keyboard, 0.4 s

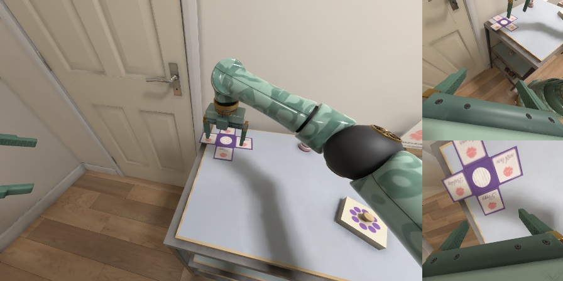R 46 330 374, 3 100 8, 95 -1 -32, 110. L -385 235 187, 55 66 51, 52 22 -83, 110. Base. Camera 447, 0 67 74, 100 0 0

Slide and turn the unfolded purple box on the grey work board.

R> a2 r1 s10 k5 q7 j2
